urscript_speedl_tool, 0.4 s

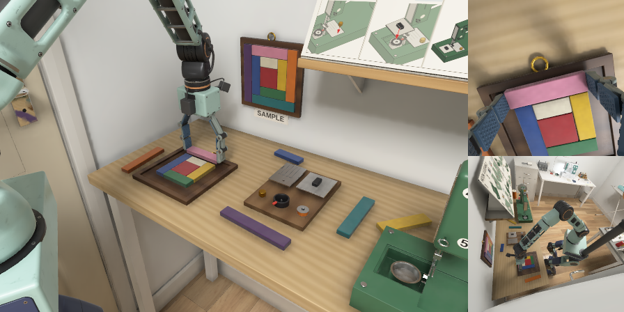R -99 455 808, 0 100 1, 79 1 -61, 111. Base. Camera 1248, -2 51 86, 100 3 0

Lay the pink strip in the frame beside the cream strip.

speedl(in_tool([-0.012, -0.001, 0.009, 0.00, 0.00, 0.00]), a=5)
rq_move(61)
set_base([0.000, 0.000, 0.000])
